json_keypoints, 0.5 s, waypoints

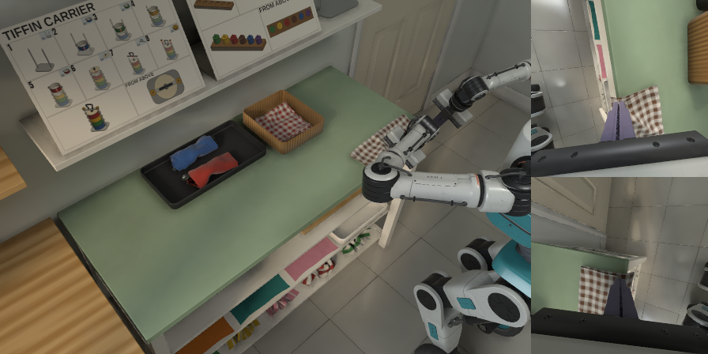R 493 -109 807, 38 3 -93, -92 -7 -38, 2. L 462 167 808, 38 3 -93, 92 6 38, 2. Base. Camera -160 1140 1942, 54 -41 -74, -60 -80 0
{"right": {"points": [448.0, -112.5, 918.6, 503.1, -108.4, 811.5, 483.0, -109.8, 803.3]}, "left": {"points": [416.5, 163.6, 919.1, 472.0, 167.5, 812.2, 451.5, 166.2, 803.9]}, "base": [0.0, 0.0, 0.000]}

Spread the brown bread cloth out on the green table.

{"right": {"points": [443.7, -112.2, 910.0, 498.1, -108.4, 802.6, 478.9, -109.7, 794.8]}, "left": {"points": [416.9, 163.6, 909.9, 471.2, 167.6, 802.5, 452.7, 166.3, 795.0]}, "base": [-0.1, 0.0, 0.000]}
